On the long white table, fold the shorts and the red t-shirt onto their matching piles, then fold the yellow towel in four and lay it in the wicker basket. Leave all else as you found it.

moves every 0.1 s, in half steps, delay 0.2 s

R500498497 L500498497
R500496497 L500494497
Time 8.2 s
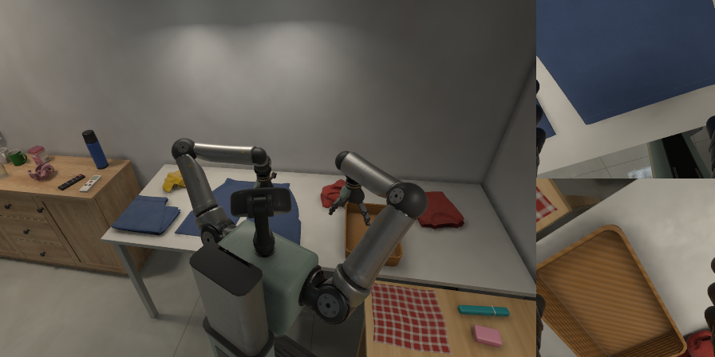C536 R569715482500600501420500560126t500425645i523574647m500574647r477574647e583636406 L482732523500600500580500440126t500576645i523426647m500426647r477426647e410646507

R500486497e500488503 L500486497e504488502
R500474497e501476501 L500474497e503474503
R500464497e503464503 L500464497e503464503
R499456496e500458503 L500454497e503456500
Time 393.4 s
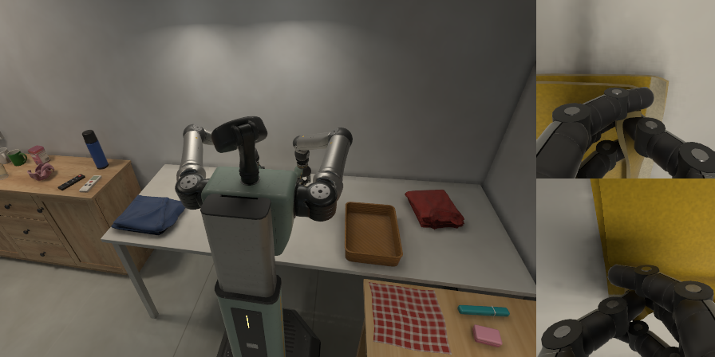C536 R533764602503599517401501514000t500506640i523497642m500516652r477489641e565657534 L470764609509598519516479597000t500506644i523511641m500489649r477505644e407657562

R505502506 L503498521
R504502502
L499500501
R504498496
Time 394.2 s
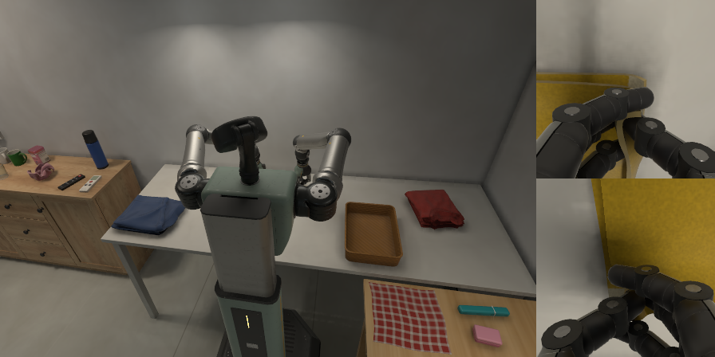C536 R533764604503599517401501514000t500506640i523497642m500516652r477489641e564658534 L471764614509598519516479597000t500506644i523511641m500489649r477505644e409658563

Rt500476504i500524505m500507496r500532506 L498500504t500517500i500468506m500489498r500477502
R503500497t500471505i500528504m500515497r500535505 L500500506t500524501i500465505m500487498r500473502
R500498500t500470504m500516499r500525502 L504500507t500526502m500484499
Rt500481501i500512500m500510499 L504500507t500515501i500486500r500485500
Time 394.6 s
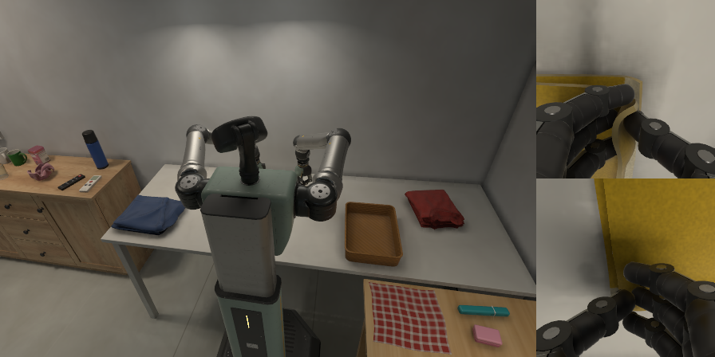C536 R534764604504599516401501514012t500488643i523517646m500519648r477516646e564658534 L471764616509598519515479597017t500516644i523485647m500482647r477486646e410658563

R500498500 L502498511
R503498500r500502500 L500496516t500502500r500495500
R506498500t500498500 L502498517503500500500
R508498503503500500500 L502498520504500499500
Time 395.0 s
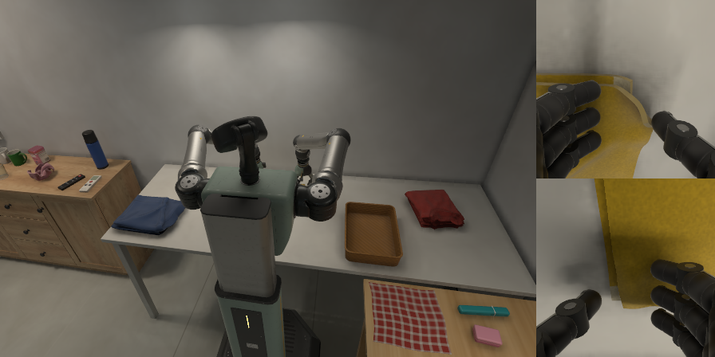C536 R534764605504599516401501514040t500470645i523529646m500529647r477528647e564659534 L472764619509598519515480597042t500531645i523471647m500471647r477472646e412659563

R510498505504500499500 L503496521504500499500
R512496505504500499500 L503496524506500500500
R514494509504500499500 L504496526506500500500
R515494514504500499500 L503492527504500499500
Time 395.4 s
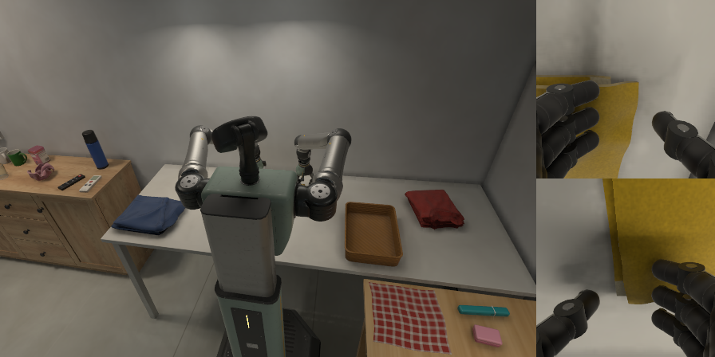C536 R536764607504598519401501514041t500470645i523529646m500529647r477528647e565659534 L472764624510597522515477596042t500531645i523471647m500471647r477471647e414660563

R515490514504500499500 L505488527506500498500
R512482513 L504484526e518498500
R509470513503500500500e504502499 L503472519504500499500e517488498
R508460509506500500500 L503458513506498500500
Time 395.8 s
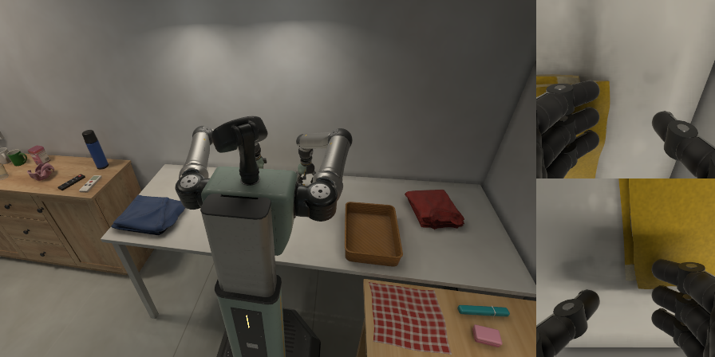C536 R539762610505598521401502514041t500470645i523529646m500529647r477528647e565658534 L473762630511596525515473595042t500531645i523471647m500471647r477471647e417660563

R506450500 L501448501
R500444494 L501444492501500499500
R498448491 L497450487
R497458487 L495460486
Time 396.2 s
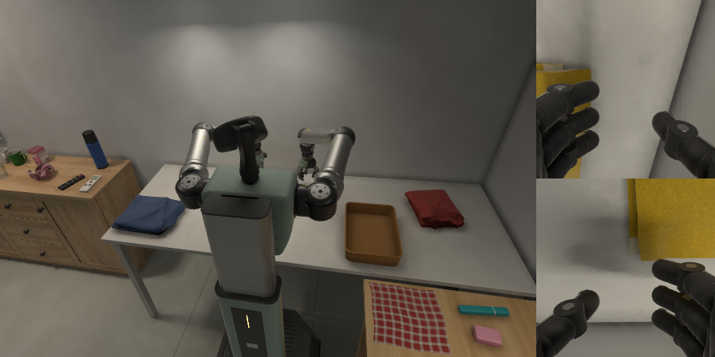C536 R540752611504597524401501514041t500470645i523529646m500529647r477528647e568654532 L474752632511595528514471595042t500531645i523471647m500471647r477471647e416654562

R496476490 L498476489
hold
hold
hold
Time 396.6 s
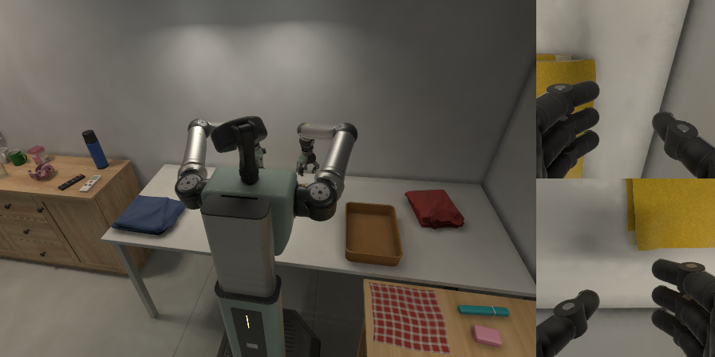C536 R540746610505597524401501514041t500470645i523529646m500529647r477528647e569651530 L473746630511595528514471595042t500531645i523471647m500471647r477471647e413650561

hold
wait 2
R499496499
hold
hold
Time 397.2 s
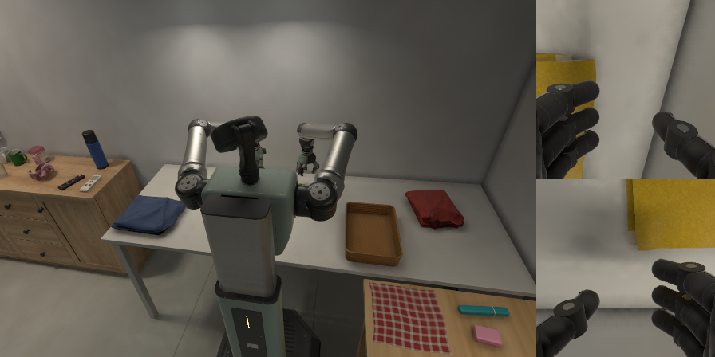C536 R540746610505597523401501514041t500470645i523529646m500529647r477528647e569651530 L473746630511595528514471595042t500531645i523471647m500471647r477471647e413650561

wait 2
Le497524505
Le491540508
Le494542508
L499498499e495540507
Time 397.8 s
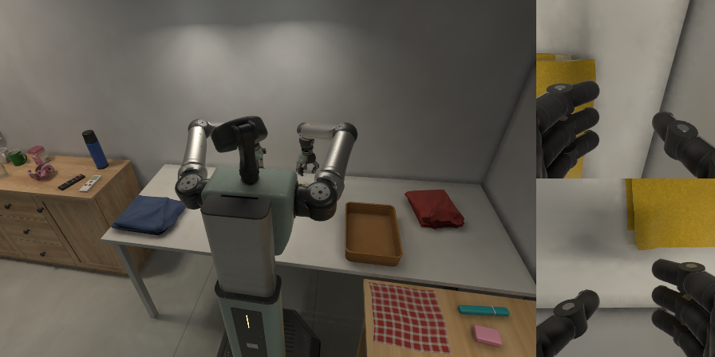C536 R540746610505597523401501514041t500470645i523529646m500529647r477528647e569651530 L473746630511595528514471595042t500531645i523471647m500471647r477471647e412654562

Le494540505
R499498493t500497500i500502500m500503500r500503500 L500498497501502501500t500503500i500497500m500497500r500497500e501530504
R494498484t500494500i500506500m500506500r500507500 L502498496500508503500t500506500i500494500m500494500r500493500
R488496471497500500500t500494500i500506500m500506500 L506496495498514504500t500506500i500494500m500494500
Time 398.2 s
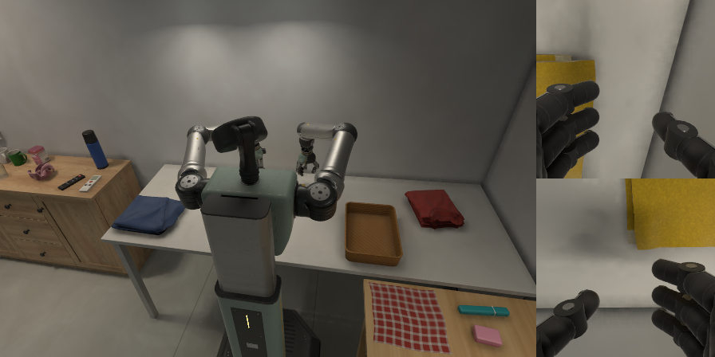C536 R540746610505597523401501514041t500470645i523529646m500529647r477528647e569651530 L473746630511595528515471595042t500531645i523471647m500471647r477471647e410661563

R483496459t500495500 L512496492498522504500
R477498453497500500500 L513496491498526504500
R476498452496500501500 L513496491500528506500
R475496453e503488495 L516496491498528507500
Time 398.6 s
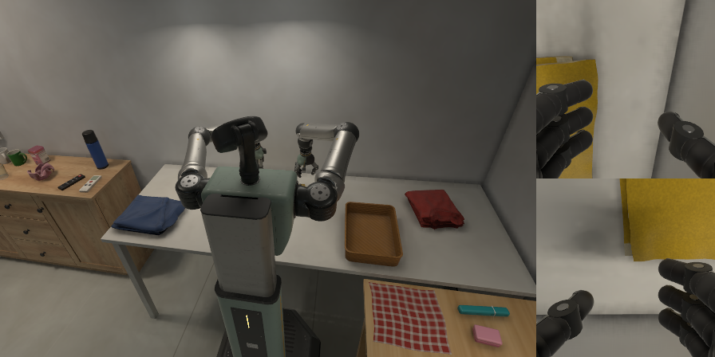C536 R537746603505597522401502514053t500464645i523535646m500535647r477535647e572649529 L475746629512596525528473592053t500536645i523465647m500465647r477465646e412661563

R474496456497500500500e500490497 L516496491497528505500
R474498459496500501500e500498500 L515496490498528504500
R474498459496500501500 L513496488500528506500
R474498462496500501500 L516498488498528507500
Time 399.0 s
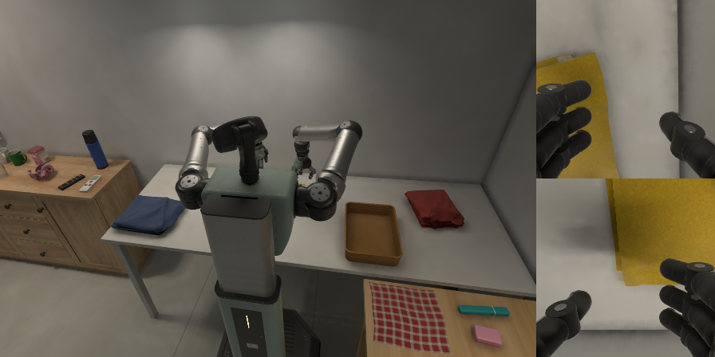C536 R531745594504598520401501514054t500463645i523535646m500535647r477535647e573647527 L478746628512597521548476584054t500537645i523465647m500465647r477465646e416659563

R474498464 L516498488498528507500
R475498466497500500500 L516498488497528505500
R475498469497500500500 L515498487498528504500
R472498471496500501500 L516498485500528506500
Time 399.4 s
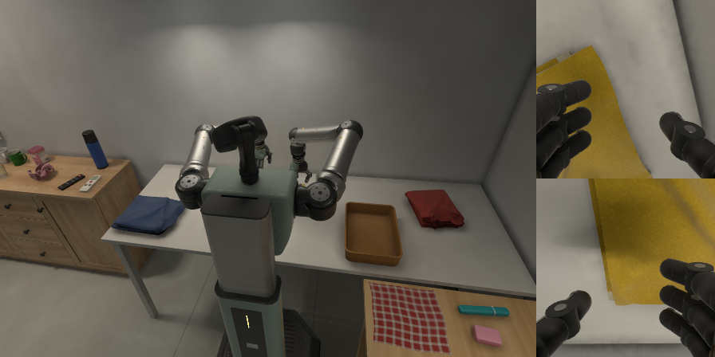C536 R525746586503598518401501514054t500463645i523535646m500535647r477535647e573647527 L482746626512598517566480572054t500537645i523465647m500465647r477465646e421658563

R472500474 L518498487498528507500
R473500476497500500500 L518498487497528505500
R472500477496500501500 L519500483497528505500
R467502478 L521502481500528506500
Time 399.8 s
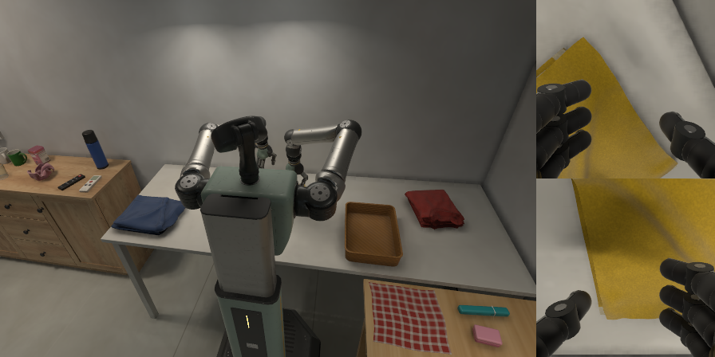C536 R519746580503599515401501514054t500463645i523535646m500535647r477535647e571647528 L486746623511599512581484557054t500537645i523465647m500465647r477465646e427656563

R465504478497500500500e475500511 L523506477500528506500
R463506479497498500500e472500511 L524508476497528505500
R462508481496500501500 L524510476497528505500
R463510482 L524512476500528506500
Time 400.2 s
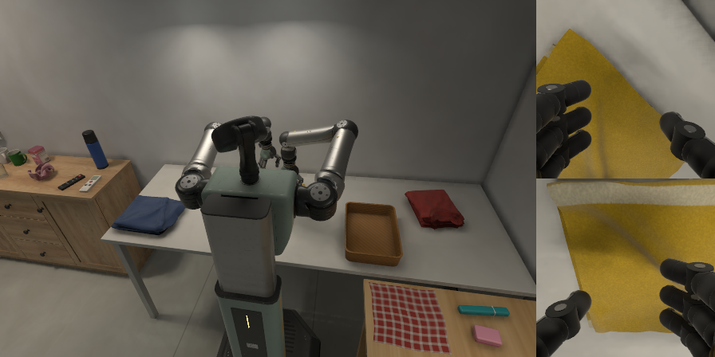C536 R512746576503599513401501514054t500463645i523535646m500535647r477535647e566646530 L491747619509599509592488538054t500537645i523465647m500465647r477465646e433656562

R464512484497500500500 L524512476500528506500
R466514485 L523514477497526505500
R467516487499500501500 L521516479497526505500
R471518488497500503500 L520520480498528507500
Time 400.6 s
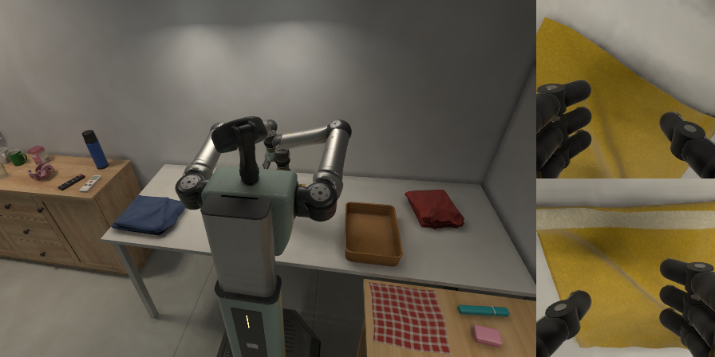C536 R504749572503599510401501514054t500463645i523535646m500535647r477535647e561649533 L496750615506600506598493518054t500537645i523465647m500465647r477465646e440657560

R475520490496498501500 L518522481498530507500
R481522493 L514524485498526504500
R486524496499500501500 L509526489498522504500
R489530499 L506532492500518503500
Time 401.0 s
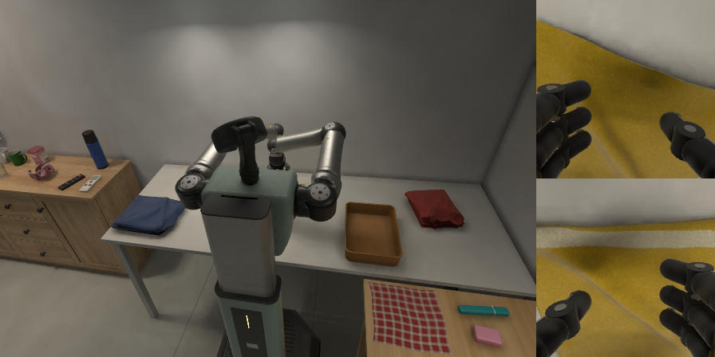C536 R498754570502600508401501513054t500463645i523535646m500535647r477535647e556652535 L500755611502600502600498497054t500537645i523465647m500465647r477465646e447659559

R493542498 L505542493
R496548498e487528509 L502548496
R497544497500500500500 L500542497
R497530497 L499530496e510536496
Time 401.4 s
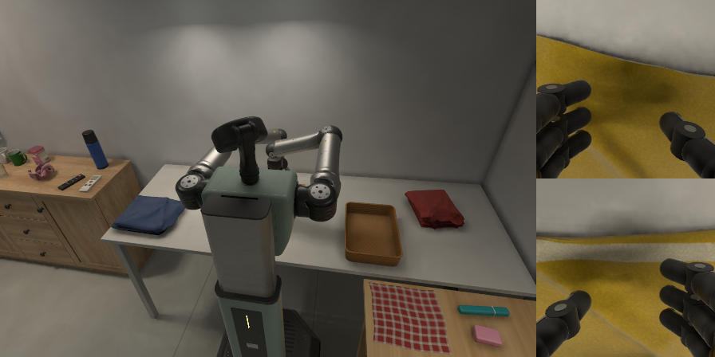C536 R496762570501600507401500514054t500463645i523535646m500535647r477535647e554658537 L502763610501600501599499486054t500537645i523465647m500465647r477465646e450664558

R500514497 L499514496e507526496
L497502497e506512498
Le506506495
hold
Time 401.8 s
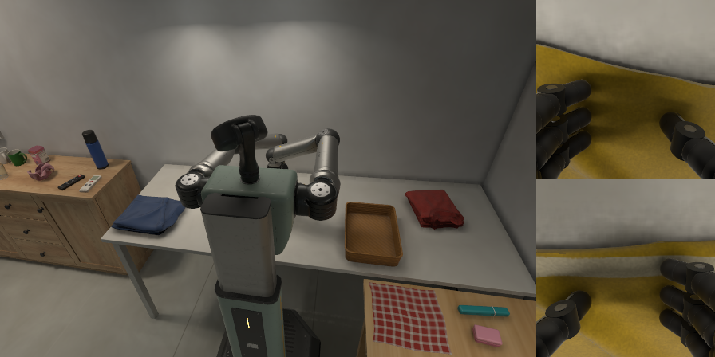C536 R496768570501600507401500514054t500463645i523535646m500535647r477535647e553660538 L502769610501600502599499487054t500537645i523465647m500465647r477465646e451668558

hold
hold
R499498499
hold
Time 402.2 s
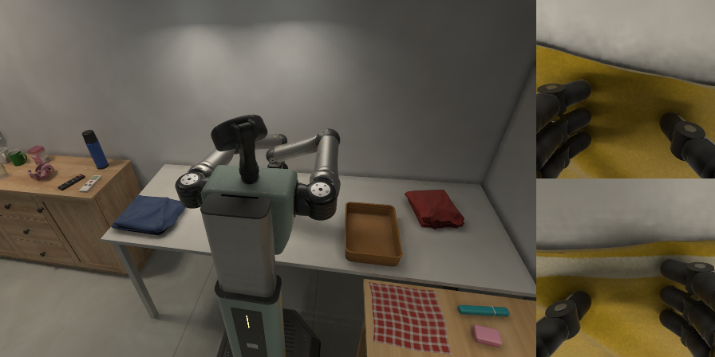C536 R496768570501600507401500514054t500463645i523535646m500535647r477535647e553660538 L502769610501600502599499487054t500537645i523465647m500465647r477465646e451668558

R500500500
hold
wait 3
Le507516496
hold
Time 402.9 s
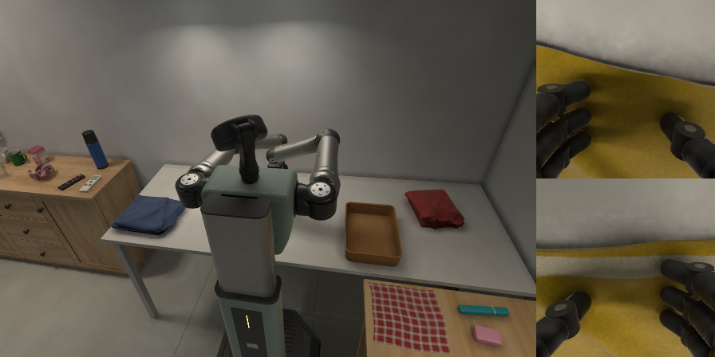C536 R496768570501600507401500514054t500463645i523535646m500535647r477535647e553660538 L502769610501600502599499487054t500537645i523465647m500465647r477465646e451668558

Le510524496
R499504499498500504500 L498504494501500504500
R499506499498500507500e510500496 L496508493500500506500
R500506497e503498497 L499506493
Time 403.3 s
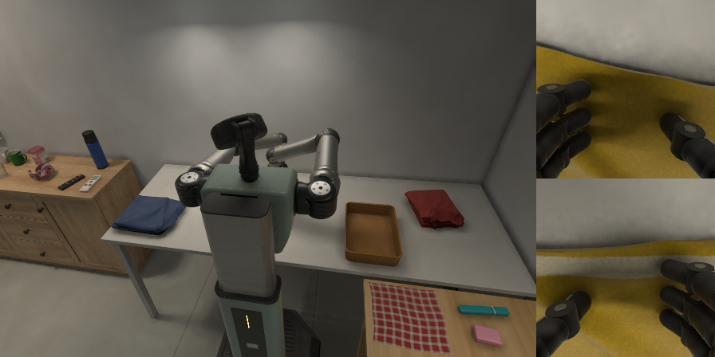C536 R496768570500600506401499513054t500463645i523535646m500535647r477535647e554660538 L502769610500600502599500487054t500537645i523465647m500465647r477465646e452672558

R500504497e494496500 L499504496501500501500
R499504499e493496501
hold
hold
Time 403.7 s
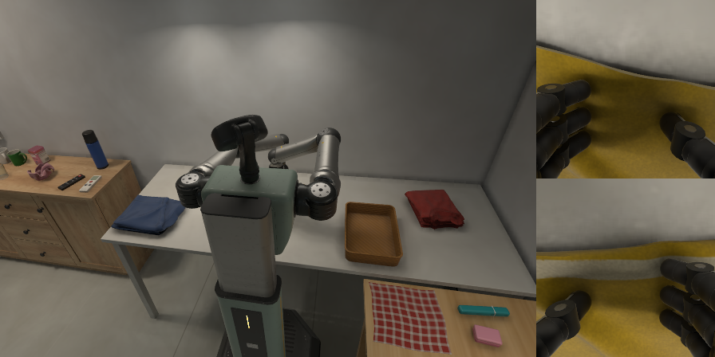C536 R496769570498600506401497513054t500463645i523535646m500535647r477535647e553658537 L502770609498600502599502487055t500537645i523465647m500465647r477465646e453673557

hold
Rt500504501i500497501m500496500r500496500 Lt500496500i500504500m500504500r500504500
Rt500505500i500495500m500495500r500495500 Lt500495500i500505500m500505500r500505500
Rm500495500r500495500 L499502496t500495500i500505500m500505500
Rt500505500i500495500m500495500r500495500 Lt500495500i500505500m500505500r500505500
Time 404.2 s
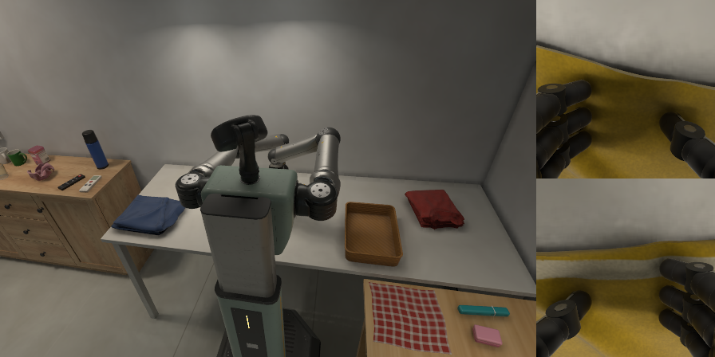C536 R496769571498600506401497513051t500464645i523534647m500533647r477533647e553658537 L502770609498600502599502487051t500535645i523467647m500467647r477467646e453673557

Rt500505500i500495500m500495500r500494500 Lt500495500i500505500m500505500r500505500
Rt500505500m500495500r500494500 Lt500495500i500505500m500505500r500505500
Rt500505500i500495500m500494500r500494500 Lt500495500i500505500m500505500r500505500
Rt500505500i500495500m500494500r500494500 Lt500494500i500505500m500505500r500505500
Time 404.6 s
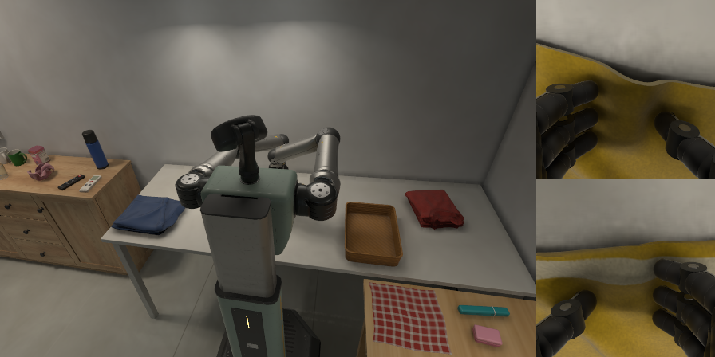C536 R496769571498600506401497513042t500468645i523529646m500528647r477527647e553658537 L502770609498600502599502487042t500531645i523472647m500472647r477471647e453673557

Rt500505500m500494500r500494500 Lt500494500i500505500m500505500r500505500
Rt500505500i500495500m500494500r500494500 Lt500494500i500505500m500505500r500505500
Rt500505500m500494500r500494500 Lt500494500i500505500m500505500r500505500
Rt500505500i500496501m500494500r500493500 Lt500494500i500505500m500505500r500505500
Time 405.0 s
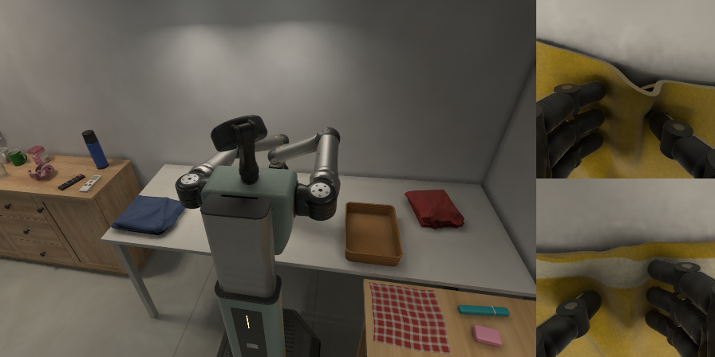C536 R496769571498600506401497513032t500472645i523525646m500523647r477521647e553658537 L502770609498600502599502487032t500526645i523477647m500477647r477476646e453673557

Rt500505500i500496501m500494500r500493500 Lt500494500i500505500m500505500r500505500
Rt500505500i500495500m500494499r500493499 Lt500494500i500505500m500505500r500505500
Rt500505500i500494500m500493499r500493499 Lt500494500i500506500m500505500r500505500
Rt500505500i500494500m500494500r500493500 Lt500493499i500506500m500506500r500505500
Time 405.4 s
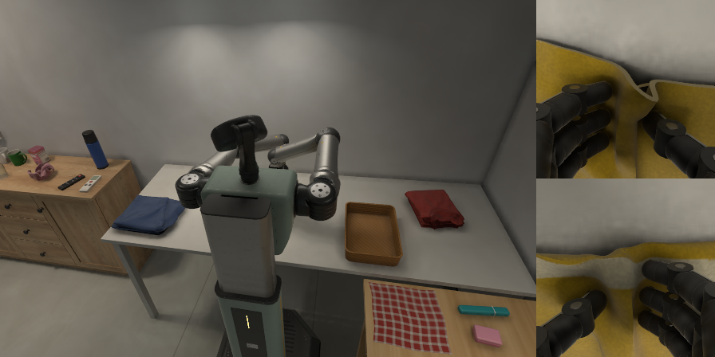C536 R496769571498600506401497513022t500477645i523520647m500517647r477515647e553658537 L502770609498600502599502487021t500521646i523482647m500482647r477482647e453673557

Rt500505500i500495500m500495500r500494500 Lt500493499i500506500m500506500r500505500
Rt500506500i500495500m500494500r500493499 Lt500493499i500506499m500506499r500505500
Rt500506500i500495500m500494500r500492499 Lt500499499i500506499m500507499r500505500
Rt500502499i500495500m500494499r500493499 Li500506499m500507499r500506499
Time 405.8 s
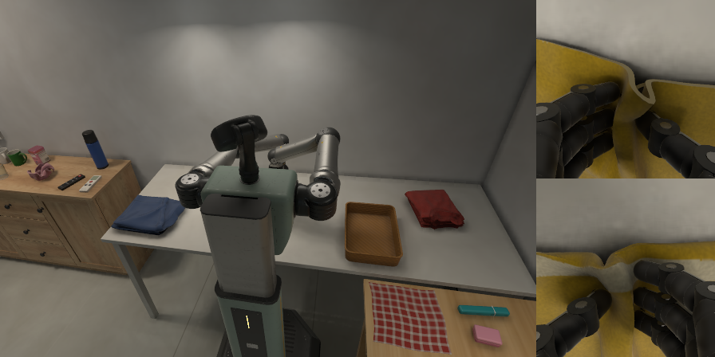C536 R496769571498600506401497513013t500480646i523514647m500512647r477509647e553658537 L502770609498600502599502487013t500517646i523488647m500486647r477486647e453673557

Ri500495500m500493499r500493499 Lt500499499m500507499r500506499
Ri500495500m500493499 Li500505500m500507499r500506500
Ri500495500 Lt500499500i500505500m500502499
Rt500502499i500495500m500493499 Li500506500r500506500
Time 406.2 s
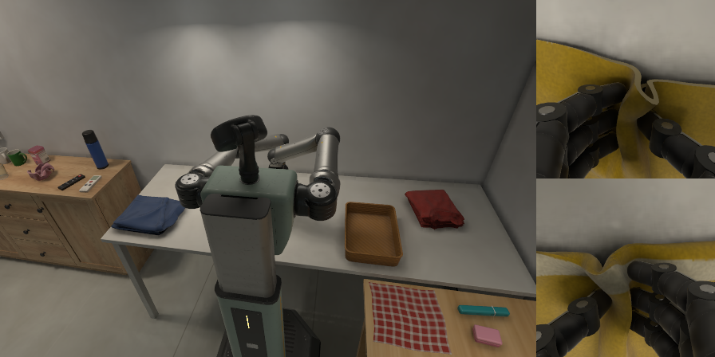C536 R495769571498600506401497513010t500479646i523509647m500507647r477504647e553658537 L501770609498600502599502487012t500518645i523492647m500489648r477491647e453673557

Ri500494500m500499499 Li500507499r500507499
Rt500502499i500494499 Lt500498499r500507499
Ri500494499 Lt500492498i500505498m500504499r500504498
Rt500511496i500495497m500493497r500494497 Lt500483494i500508496m500508497r500508496
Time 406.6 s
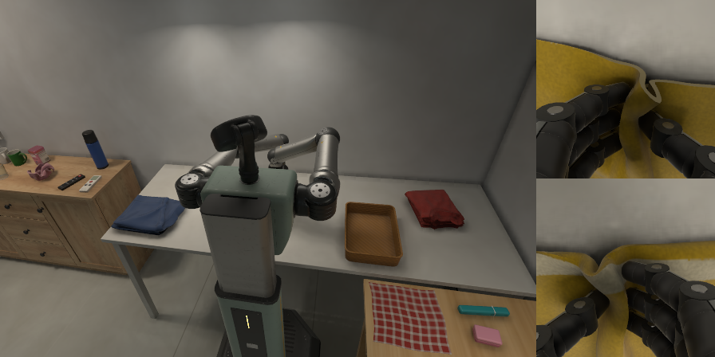C536 R495769571498600506401497513010t500478646i523505647m500506647r477502647e553658537 L501770609498600502599502487013t500520646i523496648m500489647r477494648e453673557

Rt500519493i500492496m500488496r500490495 Lt500475489i500512494m500512495r500512494
Rt500525489i500490494m500486494r500487493 L500504497t500475488i500513494m500513495r500513494
Li500512494
hold
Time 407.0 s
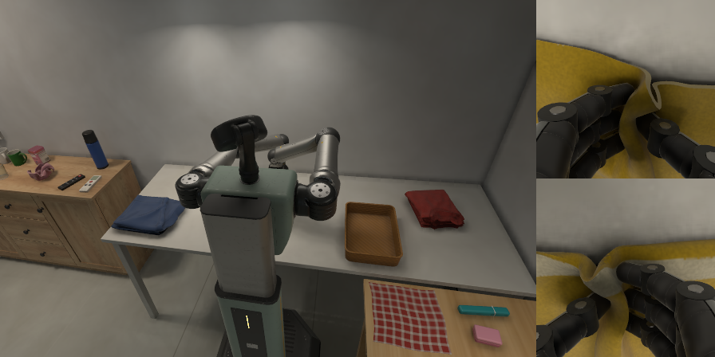C536 R496769571498600506401497514006t500481645i523502645m500505647r477500646e553658537 L502770609498600502599502486008t500516645i523498646m500491646r477496647e453673557

R502504496499500501500i500492496
hold
hold
hold
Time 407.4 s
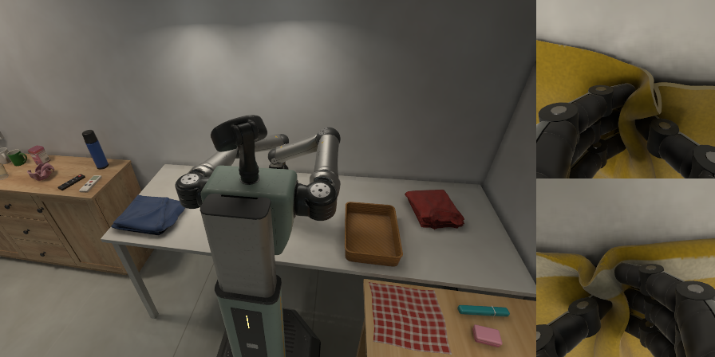C536 R496769571498600506401497513005t500481645i523501645m500505647r477500646e554658537 L502770609498600502599502486008t500516645i523499646m500491647r477496647e453673557

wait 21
R499498496 L499498499
R499494496 L499494499
R500490497 L499490499
R500486497 L497484497
R499480496 L497480497
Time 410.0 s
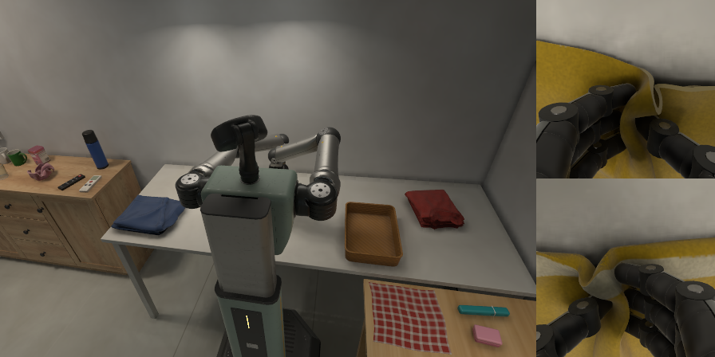C536 R496768571498600506401497513005t500481645i523501645m500505647r477500646e554658537 L502769609498600502599502486008t500516645i523499646m500491647r477497646e453673557

R499478496r500490495 L497478497
R500478497 L499476499
R500476497 L499472499
R499468499 L499466499
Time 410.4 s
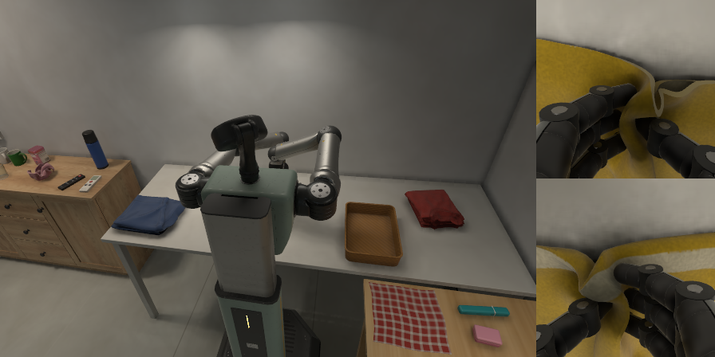C536 R496764570498600506401497513005t500481645i523501644m500505647r477499646e555655537 L502766609498600502599502486008t500516645i523499646m500491647r477497646e452670558

R499460499 L496460498
R500458497 L497456497
R499460496 L497456497
R500468497 L499464499
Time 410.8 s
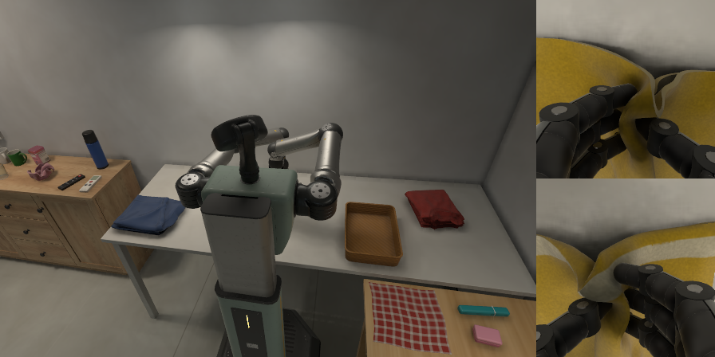C536 R496757571497600506401497513005t500481645i523501644m500505647r477499646e556651535 L502758609498600502599502486008t500516645i523499646m500491647r477497646e451665558

R499476499e496482496 L499474499e507482496
R499486499 L499486499
hold
hold
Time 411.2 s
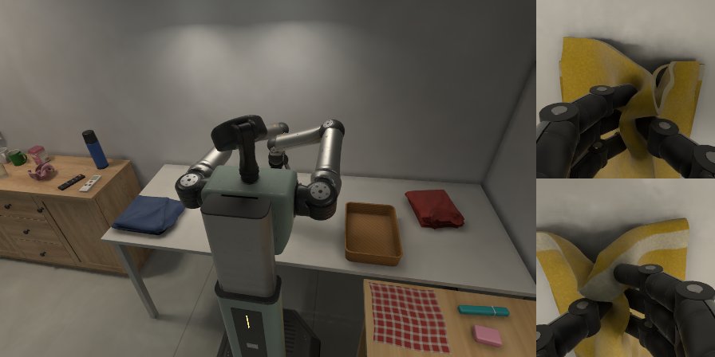C536 R496751571497600506401497513006t500481645i523501644m500505647r477499646e556647534 L502752609498600502599502486008t500516645i523499646m500491647r477497646e450661558

hold
R500488497 L499486496
R499474496 L499472496
R499458496501498499500 L497458497500498500500e505470493
R500448494 L498448494
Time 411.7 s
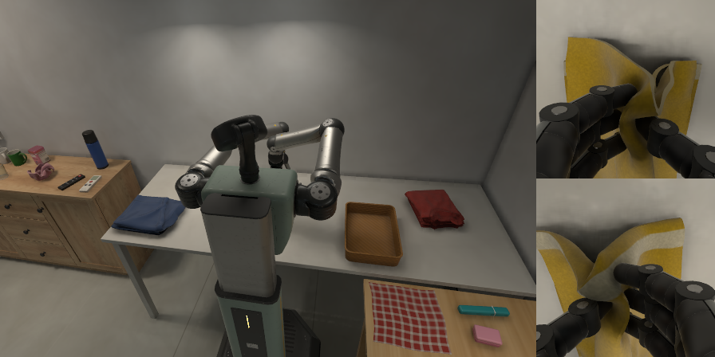C536 R496749571497600506401497513006t500481645i523501644m500505647r477499646e556645534 L502750609498600502599502486008t500516645i523499646m500491647r477497646e450659558

R500448494500498500500 L496446493500498500500
R500450494 L496448493499496499500e501466492
R502452493499494499500 L493452493499492499500e498464491
R502454487499488499500 L492452488500488500500e495466491
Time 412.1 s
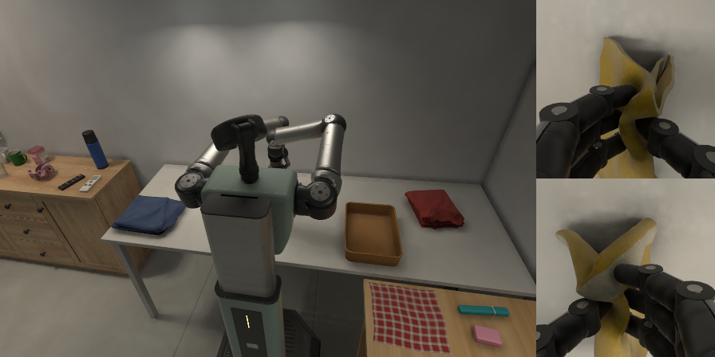C536 R496739570497600506401497512006t500481645i523501644m500505647r477499646e558639531 L502740608498600502599502488008t500516645i523500646m500491647r477497646e449650556

R507456478500484500500 L487454479500484500500e483464493
R512456471500480500500 L483454472500480500500e473460494
R512460465499480499500 L480458465499480499500e466460495
R514464464500480497500 L477462462499478499500e462464496
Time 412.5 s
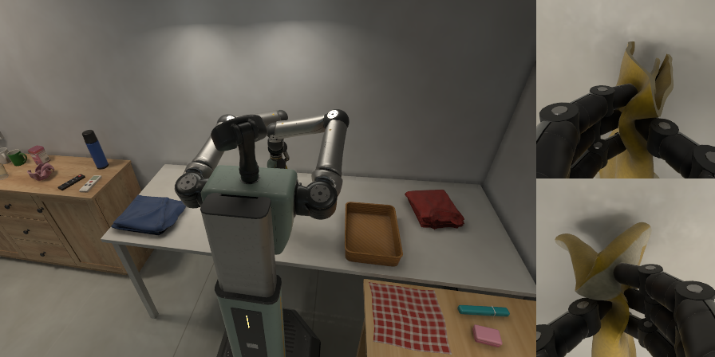C536 R497729567497600506400497502005t500481645i523500644m500505647r477498645e561632527 L500730606498600502600502498008t500516645i523500646m500491647r477497646e444641555

R514468464501476499500 L477466462499476499500e465468496
R515470466500474500500m500486494 L478470460499474499500e466470495
R515474466499474499500 L479474458499472499500e465476496
R513476467499474499500 L479476458499472499500e465476494
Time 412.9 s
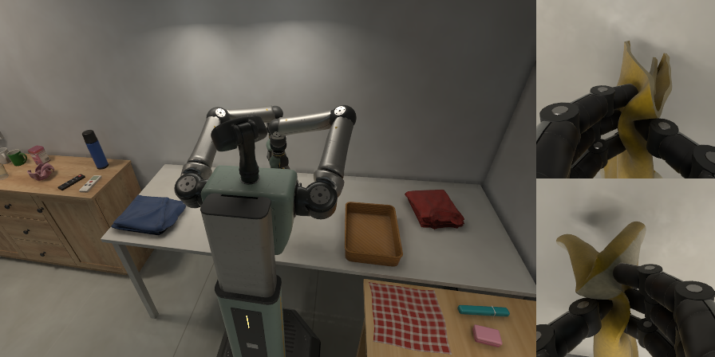C536 R500721559497600506401498484005t500482644i523500644m500505647r477498645e566627521 L495722598499600502599501515007t500516645i523500645m500491647r477497646e434632554

R513478467499474499500r500491495 L477480456497472500500e468476491
R513482467499472499500 L477482453497472500500e468480494
R513486467499472499500 L477484453500472500500e466482492
R513488470500474500500i500493497 L479486455500472500500m500513494e469480490
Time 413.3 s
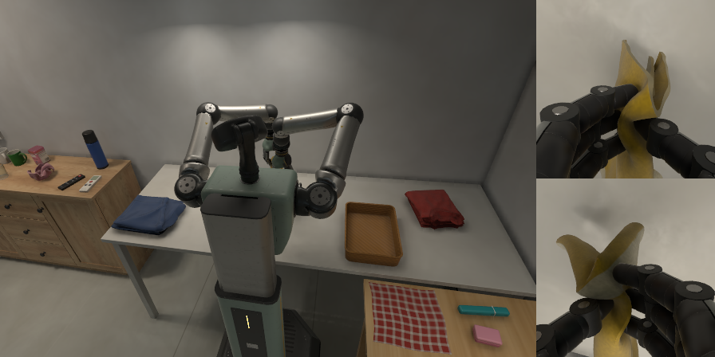C536 R504717553497600505406499465005t500482644i523500644m500505647r477498645e571624517 L491718589499600501594500535007t500515645i523500645m500491647r477497646e426627552

R513490472501476499500 L480488456499474499500e472486493
R510490475500478497500 L483492459499476499500
R507494481499482499500 L486496467497482500500
R504496486500486500500 L490496477497486500500
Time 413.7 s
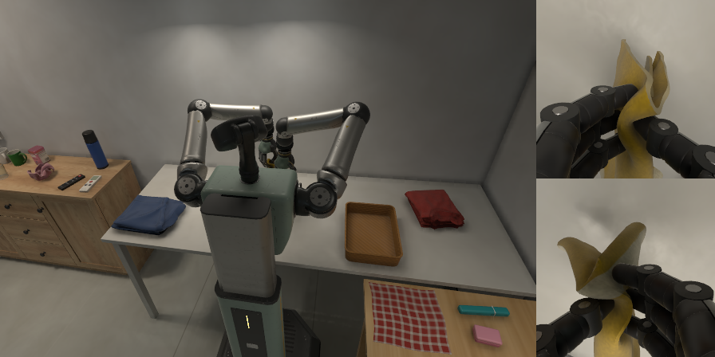C536 R507714546497600505415500448005t500483644i523499644m500505647r477498645e574622513 L487715580500600501585500553007t500515645i523500645m500491647r477498646e418624550

R503498492500492500500 L495498486
hold
hold
hold
